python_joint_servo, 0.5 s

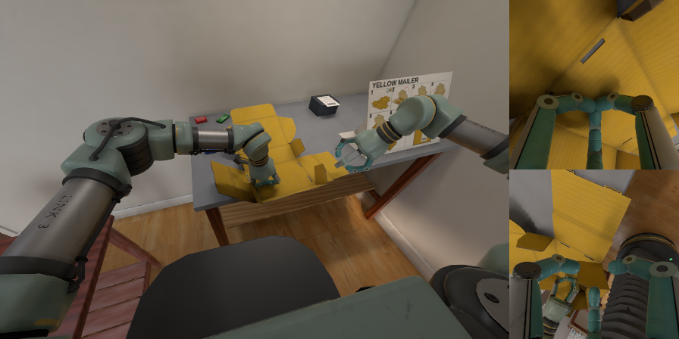R joints 70 83 -67 106 -99 85 0, 442 -401 89, 25 41 -88, -97 12 -22, 44, tips 0 -30 133, 26 15 132, -26 15 133. L joints 92 -3 -104 84 -114 74 61, 482 -152 3, 12 -22 -97, 98 -10 14, 0, tips 0 9 132, 6 -2 130, -7 -2 132. Torso joints 269. Base. Camera 101 -20 504, 67 -15 -73, -22 -97 0
right.servo_j([1.228, 1.441, -1.168, 1.848, -1.723, 1.477, 0.002])
right.gripper.move(0.044)
right.move_thumb(0.000, -0.030, 0.133)
right.move_index(0.026, 0.015, 0.132)
right.move_middle(-0.026, 0.015, 0.133)
left.servo_j([1.598, -0.046, -1.810, 1.464, -1.992, 1.297, 1.059])
left.gripper.move(0.000)
left.move_thumb(0.000, 0.009, 0.132)
left.move_index(0.006, -0.002, 0.130)
left.move_middle(-0.007, -0.002, 0.132)
torso.move(0.269)
base.move(0.000, 0.000, 0.000)

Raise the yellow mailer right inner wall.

right.servo_j([1.008, 1.609, -1.283, 1.859, -1.457, 0.774, 0.103])
right.move_index(0.026, 0.016, 0.133)
right.move_middle(-0.027, 0.016, 0.133)
left.servo_j([1.580, -0.040, -1.814, 1.465, -2.005, 1.277, 1.067])
left.move_thumb(0.000, 0.008, 0.131)
left.move_index(0.007, -0.002, 0.130)
left.move_middle(-0.004, -0.002, 0.131)
